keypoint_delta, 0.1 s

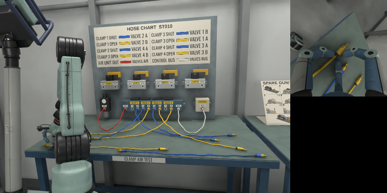R -540 451 1036, -49 86 13, -20 -25 95, 25, tips 0 -20 133, 18 10 132, -18 10 132. Base. Camera 463, -1 19 98, 100 4 0

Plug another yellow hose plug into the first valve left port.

R499505500501501497500499506t500499500i500500500m500500500 B500500500
